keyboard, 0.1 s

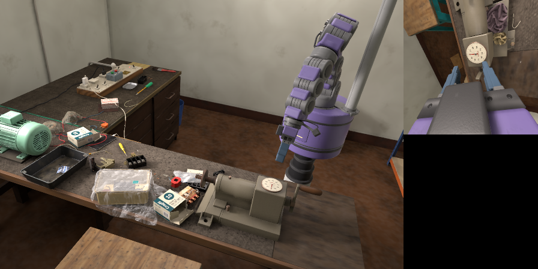R 344 629 915, -22 93 -31, 31 36 88, 53. Base. Camera 938, 4 52 86, 100 -7 0

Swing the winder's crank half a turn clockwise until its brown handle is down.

B -13 17 0.0
